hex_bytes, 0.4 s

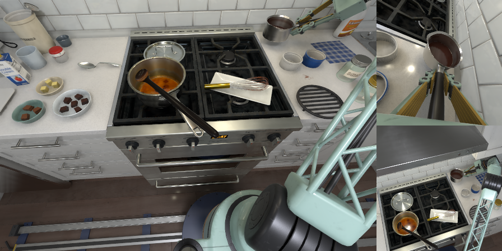R 552 439 869, -56 76 34, -2 -42 91, 23. Camera 523, 0 85 53, 100 0 0

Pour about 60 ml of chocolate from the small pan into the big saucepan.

A4D5EC89985B864780FFF
